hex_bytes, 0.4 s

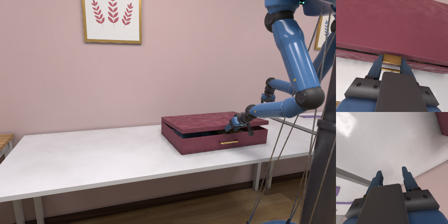R 774 401 1716, 4 96 26, -96 -3 27, 55. L 386 424 1283, -26 66 71, 94 0 34, 50. Base. Camera 566, 0 25 97, 100 -2 0

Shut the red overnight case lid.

80080080080080080069479C7FF84B80080A7FC880800800800
